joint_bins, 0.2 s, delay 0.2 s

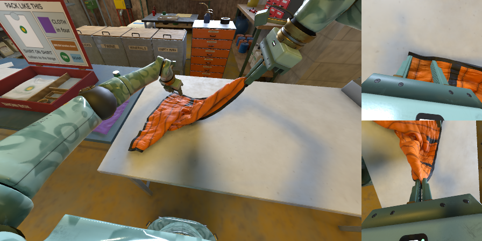R joints 116 42 -84 95 -108 101 -68, 562 -157 257, 17 29 -94, 98 -1 18, 4. L joints 87 10 -74 40 -130 70 -15, 754 115 36, 42 -20 -88, -42 -91 1, 48. Torso joints 238. Base. Head 8 50. Camera 186 10 467, 64 9 -77, 14 -99 0

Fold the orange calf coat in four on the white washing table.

128 128 128 128 128 128 128 0 128 128 128 128 128 128 128 112 128 128 128 128 128 128
